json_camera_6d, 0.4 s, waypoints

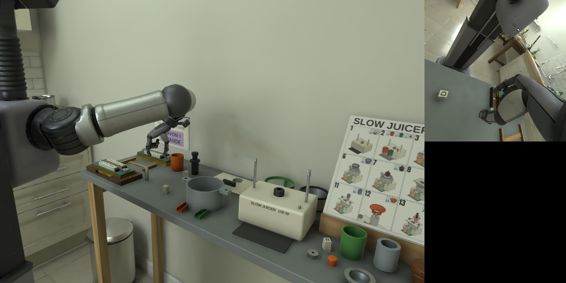R -205 43 1120, -2 96 28, -94 8 -32, 28, tips 13 11 104, 13 68 105, 5 36 63, -8 34 56. Base. Camera 1331, 2 -96 -28
{"arm": {"position": [-0.205, 0.043, 1.120], "rotation": [0.332, 0.266, -0.905, -0.943, 0.078, -0.323], "gripper": 0.028, "thumb": [0.013, 0.011, 0.104], "index": [0.013, 0.068, 0.105], "middle": [0.005, 0.036, 0.063], "ring": [-0.008, 0.034, 0.056]}, "base": [0.000, 0.000, 0.000]}

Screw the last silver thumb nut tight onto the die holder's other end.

{"arm": {"position": [-0.204, 0.044, 1.118], "rotation": [0.332, 0.267, -0.905, -0.943, 0.078, -0.323], "gripper": 0.029, "thumb": [0.013, 0.011, 0.104], "index": [0.013, 0.068, 0.105], "middle": [0.005, 0.036, 0.062], "ring": [-0.008, 0.034, 0.056]}, "base": [-0.024, -0.105, -0.120]}
